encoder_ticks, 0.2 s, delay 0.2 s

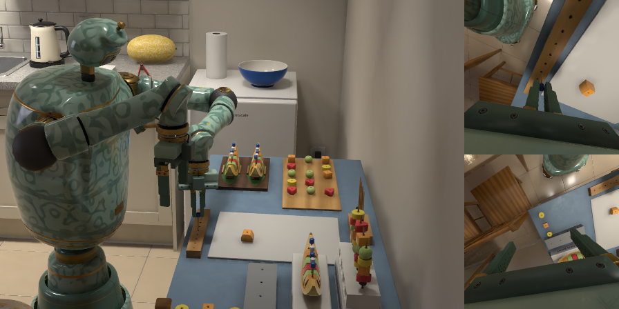R joints 136 62 -105 102 157 -130 87, 454 -344 1130, 0 0 -100, 0 100 0, 110. L joints 93 22 -96 116 104 -92 55, 393 11 893, 5 -15 -99, 92 38 -1, 11. Torso joints 286. Base. Camera 901 -1559 1721, -23 90 -37, 97 25 1
3593,2748,854,3205,3834,570,3039,110,3104,2297,958,3368,3233,1004,2675,11,286,0,0,2048

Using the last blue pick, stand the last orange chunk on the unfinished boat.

3593,2748,854,3205,3834,570,3039,110,3196,2235,962,3199,3384,928,2634,9,286,0,0,2048
